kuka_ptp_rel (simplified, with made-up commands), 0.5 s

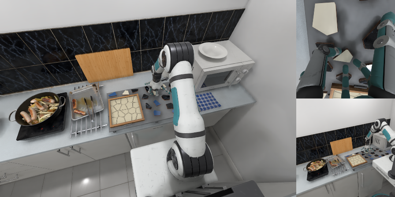R joints 5 50 92 0 38 -144, 635 -51 82, 0 0 -100, -75 66 0, 45, tips 0 -31 147, 111 -36 131, 18 25 147, -18 25 147, -113 -36 129. Torso joints 861. Base. Camera 15 169 898, 57 -14 -81, -24 -97 0

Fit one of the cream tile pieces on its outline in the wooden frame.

PTP_REL {A1 0.02, A2 0.49, A3 -0.09, A4 0.00, A5 -0.39, A6 -0.02}
GRIP(45.9)
